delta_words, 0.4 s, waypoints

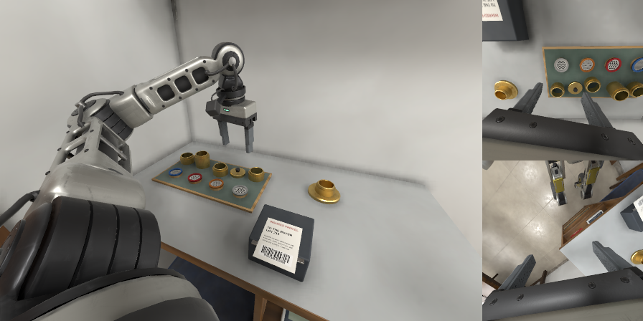R 303 84 -45, 0 100 0, -62 0 78, 110. L -12 201 454, 8 99 12, -79 -1 61, 75. Base. Head 52 29. Camera 387, 0 49 87, 100 0 0

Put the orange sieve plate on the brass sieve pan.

R right 0 tipaway 0 L left 127 down 63 away 47 tipaway 2 ccw 6 tipright 2 close 7 B500500500 E499500
